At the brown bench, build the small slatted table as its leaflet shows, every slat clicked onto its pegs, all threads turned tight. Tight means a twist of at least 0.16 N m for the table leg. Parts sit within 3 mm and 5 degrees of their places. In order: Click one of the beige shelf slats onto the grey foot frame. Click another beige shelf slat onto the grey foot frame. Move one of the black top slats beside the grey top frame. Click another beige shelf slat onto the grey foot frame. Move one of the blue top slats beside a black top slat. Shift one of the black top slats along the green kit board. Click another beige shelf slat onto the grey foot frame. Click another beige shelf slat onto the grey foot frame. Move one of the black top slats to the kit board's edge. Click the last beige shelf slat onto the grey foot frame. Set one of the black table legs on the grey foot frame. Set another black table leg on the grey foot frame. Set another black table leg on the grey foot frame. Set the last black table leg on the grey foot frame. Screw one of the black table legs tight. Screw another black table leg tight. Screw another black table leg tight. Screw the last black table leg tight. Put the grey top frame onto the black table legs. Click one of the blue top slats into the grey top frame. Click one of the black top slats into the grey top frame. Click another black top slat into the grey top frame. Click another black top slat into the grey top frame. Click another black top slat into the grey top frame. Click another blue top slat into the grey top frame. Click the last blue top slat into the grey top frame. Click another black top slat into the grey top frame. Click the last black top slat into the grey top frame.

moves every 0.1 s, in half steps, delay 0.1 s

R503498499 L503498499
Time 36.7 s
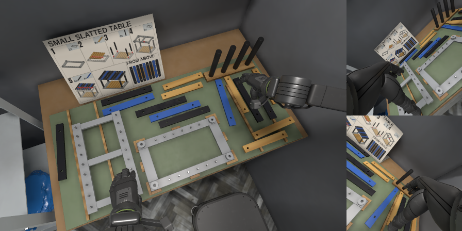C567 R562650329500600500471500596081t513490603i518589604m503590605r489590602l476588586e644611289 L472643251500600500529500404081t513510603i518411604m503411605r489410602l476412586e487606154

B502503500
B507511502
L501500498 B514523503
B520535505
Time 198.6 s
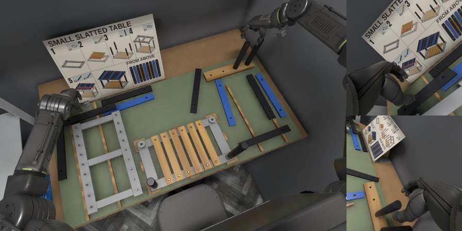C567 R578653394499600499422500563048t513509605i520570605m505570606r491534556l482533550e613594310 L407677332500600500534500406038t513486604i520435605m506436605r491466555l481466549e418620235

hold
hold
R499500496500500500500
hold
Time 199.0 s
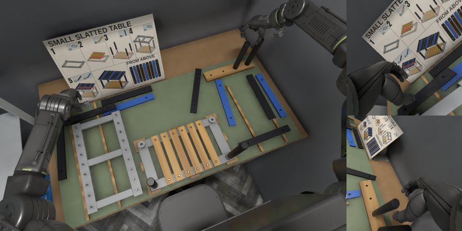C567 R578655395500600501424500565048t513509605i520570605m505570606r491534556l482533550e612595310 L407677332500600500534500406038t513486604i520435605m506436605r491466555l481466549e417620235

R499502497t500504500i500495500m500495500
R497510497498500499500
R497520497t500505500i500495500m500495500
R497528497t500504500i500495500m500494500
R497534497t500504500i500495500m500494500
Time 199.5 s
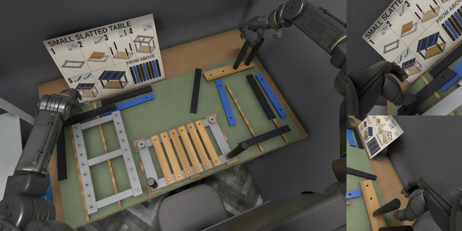C567 R578656395500600500424500565039t513513605i520565605m505565606r491534556l482533550e610596311 L407677332500600500534500406038t513486604i520435605m506436605r491466555l481466549e418620235

R498536495t500504500i500495500m500494500
R499532496t500505500i500495500m500494500
R501524496t500505500i500495500m501494500
R501514496t500505500i500495500m501494500
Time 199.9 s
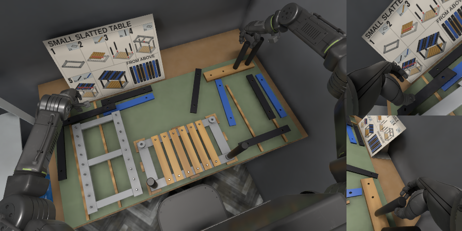C567 R577662395500600499424500565027t513518605i520558605m505557606r491534556l482533550e609600311 L407677332500600500534500406038t513486604i520435605m506436605r491466555l481466549e418620235

R499508496500498500500t500506500i500495500m500494500
Rt500501500
R499502496500496500500t500508498i499497499m500497498r500500499l500500499
Rt501516496i499494498m500495497r500500497l500500498
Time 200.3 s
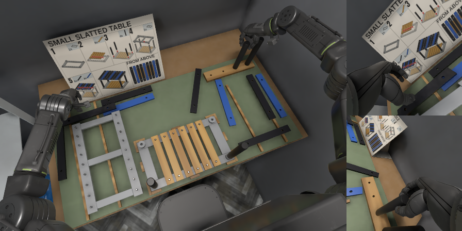C567 R578664395500600499423500564020t513520605i520554606m505552606r491534556l482533550e608601311 L407677332500600500534500406038t513486604i520435605m506436605r491466555l481466549e418620235

Rt502522493i499492497m500493496l501500498
Rt502520494m499492496l501501498
Rt502520494i498489497m499490496r500500498l501501498
Rr500500498
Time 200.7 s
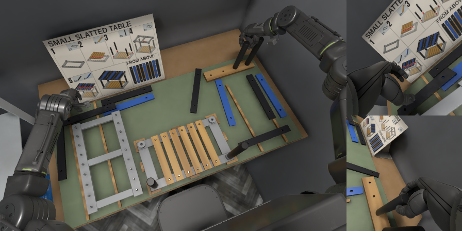C567 R578664395500600499422500563017t513523605i521554605m505551605r492534553l482534548e607602312 L407677332500600500534500406038t513486604i520435605m506436605r491466555l481466549e418620235

Rr500500498l500500498
R499496497
R499480496m500491496r500500498l500500498
R495462492500496500500
R479452475500488500500r500501498l500500498e519462494
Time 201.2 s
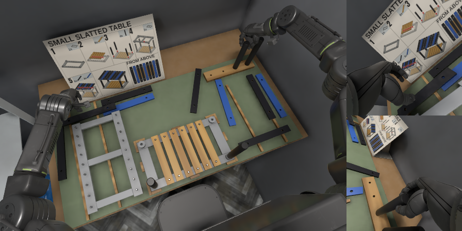C567 R577664395500600499422500563017t513523605i520554606m505551605r492534550l482534545e607602312 L407677332500600500534500406038t513486604i520435605m506436605r491466555l481466549e418620235

R456454456502478501500
R427466431502464501500
R404480412500452500500r500501499l500501499
R389488400500442500500
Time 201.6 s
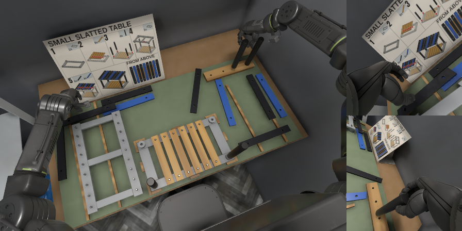C567 R572657390500600500416500555017t513523605i520554606m505551605r492535548l482534543e612595310 L407677332500600500534500406038t513486604i520435605m506436605r491466555l481466549e418620235

R383492394500438500500e497492503
R380494391500436500500e484492509
R380494391497436501500e474494514
R380494391497436501500e460498517
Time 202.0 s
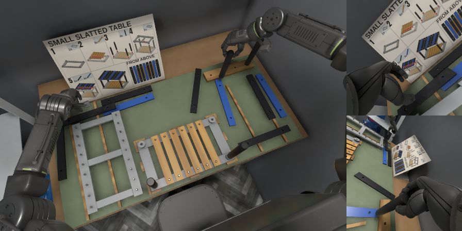C567 R553656374501600501403501524017t513523605i520554606m505551605r492536548l482535543e614593309 L407677332500600500534500406038t513486604i520435605m506436605r491466555l481466549e418620235

R379494392497438501500e450502520
R378494390500438500500e441502523
R380496391500438500500e432502522
R380494391499436502500e422504523
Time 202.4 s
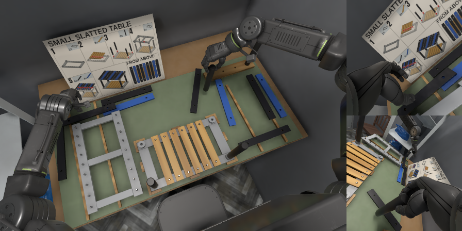C567 R533655357501600500401501489017t513523605i520554606m505551605r492536548l482535543e608592312 L407677332500600500534500406038t513486604i520435605m506436605r491466555l481466549e418620235

R382494391499436502500e411506523
R382494391499438502500e401508521
R382496391500438500500e391508514
R382496391500438500500e380512509
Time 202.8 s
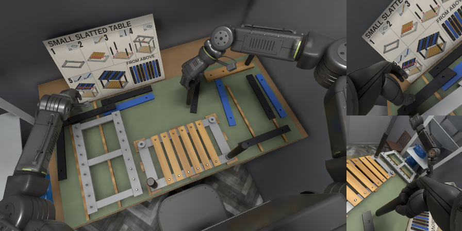C567 R513655339501600501411501454017t513523605i520554606m505551605r492536548l482535543e595592315 L407677332500600500534500406038t513486604i520435605m506436605r491466555l481466549e418620235

R381494393500438500500e374512501
R383494394499438502500e369516493
R383494394499438502500e360514481
R386496393499440502500e353514470
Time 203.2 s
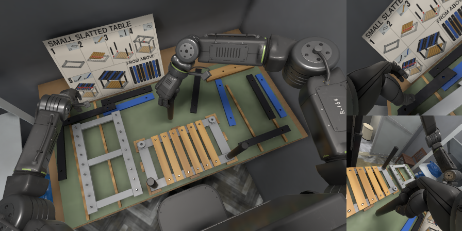C567 R493654322501600501433501426017t513523605i520554606m505551605r492536548l482535543e575594316 L407677332500600500534500406038t513486604i520435605m506436605r491466555l481466549e418620235

R387494395500442500500
R399498404500446500500
R417500419499454502500i498489496m500492497r500501499
R444514443499468502500
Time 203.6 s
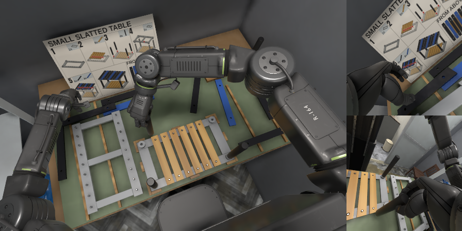C567 R474654305501600501461501408017t513523605i520554606m505551605r492536548l482535543e551596310 L407677332500600500534500406038t513486604i520435605m506436605r491466555l481466549e418620235

R469522468499482502500
R490520486
hold
R503502497
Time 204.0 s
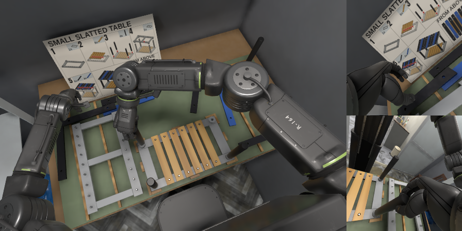C567 R466657298500600500475500403017t513523605i520554605m506551606r492536547l482535543e540600304 L407677332500600500534500406038t513486604i520435605m506436605r491466555l481466549e418620235

hold
hold
hold
hold
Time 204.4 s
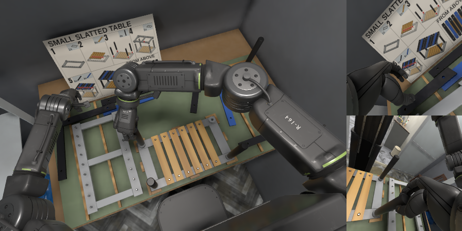C567 R466657297500600500475500403017t513523605i520554605m506551606r492536547l482535543e540600304 L407677332500600500534500406038t513486604i520435605m506436605r491466555l481466549e418620235

hold
R506496500
hold
hold
R505498498
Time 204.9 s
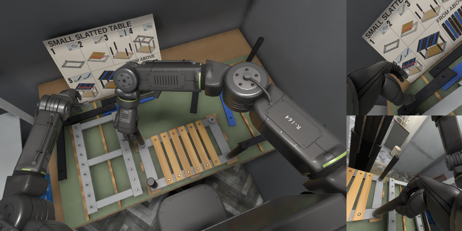C567 R466657298500600500475500403017t513523605i520554605m506551606r492536547l482535543e540600304 L407677332500600500534500406038t513486604i520435605m506436605r491466555l481466549e418620235

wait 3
R503496499499500502500
R504496499497498503500
R504498499
R504502499
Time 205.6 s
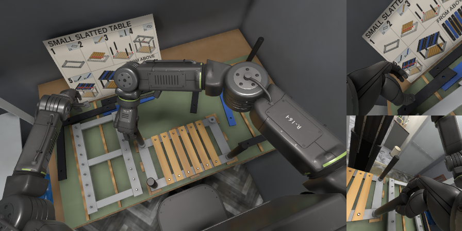C567 R466657298499600499476499403017t513523605i520554605m506551606r492536547l482535543e540600304 L407677332500600500534500406038t513486604i520435605m506436605r491466555l481466549e418620235

hold
R503502497
hold
hold
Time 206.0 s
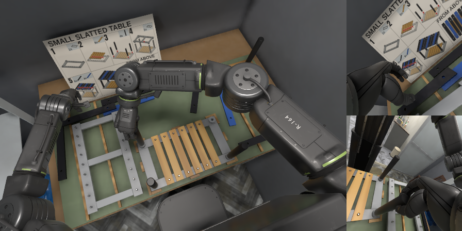C567 R466657298499600499476498403017t513523605i520554605m506551606r492536547l482535543e540601304 L407677332500600500534500406038t513486604i520435605m506436605r491466555l481466549e418620235

hold
hold
R503500497
R503502497502502501500
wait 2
R504502499
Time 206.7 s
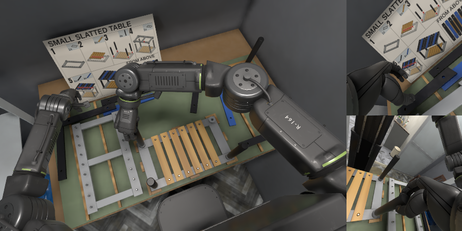C567 R466658297499600499476499403017t513523605i520554605m506551606r492536547l482535543e541601304 L407677332500600500534500406038t513486604i520435605m506436605r491466555l481466549e418620235

R504506499499500502500
R504510499
R503512499
hold
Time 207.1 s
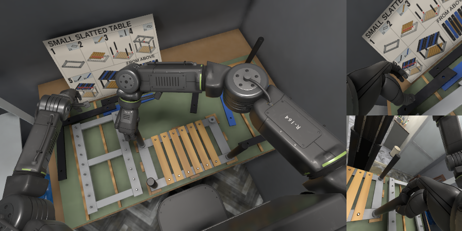C567 R466659298498600499475499403017t513523605i520554605m506551606r492536547l482535543e541602304 L407677332500600500534500406038t513486604i520435605m506436605r491466555l481466549e418620235

hold
hold
R505498498
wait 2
R508498496501510496500
